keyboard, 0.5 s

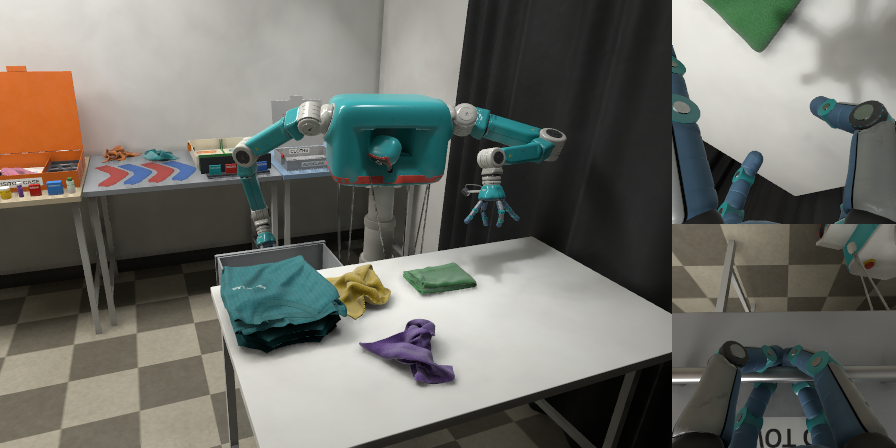R -242 939 1808, 24 77 -60, 85 -46 -25, 3, tips 0 -9 120, 3 0 122, 0 8 122, -6 0 122. L 538 618 1520, 6 94 -33, -26 34 90, 60, tips 0 37 123, 95 0 110, 0 -37 123, -95 0 110. Base. Camera 1615, 1 39 92, 100 -3 0

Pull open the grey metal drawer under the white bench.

R> a5 w11 x3 thumb 0 5 -4 index -7 0 -9 middle 0 -7 -8 ring 7 0 -8
